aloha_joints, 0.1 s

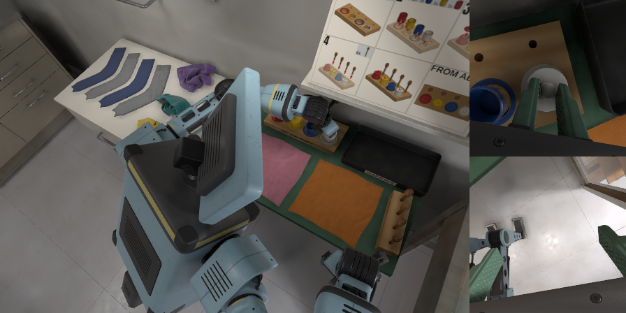R joints 65 125 -22 136 120 -78 27, 299 -418 935, 0 0 -100, 0 -100 0, 110. L joints 129 4 -88 68 72 -80 57, 669 -25 882, 43 -5 -90, -14 -99 -1, 20. Torso joints 286. Base. Camera 108 -400 1813, 19 48 -85, 80 -58 -15
[2.250, 0.077, -1.536, 1.183, 1.253, -1.392, 0.991, 0.18, 1.142, 2.176, -0.382, 2.368, 2.098, -1.367, 0.467, 1.00, 0.286, 0.000, 0.000, 0.000]

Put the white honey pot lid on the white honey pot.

[2.250, 0.077, -1.536, 1.183, 1.253, -1.392, 0.991, 0.31, 1.142, 2.176, -0.382, 2.368, 2.098, -1.367, 0.467, 1.00, 0.286, 0.000, 0.000, 0.000]
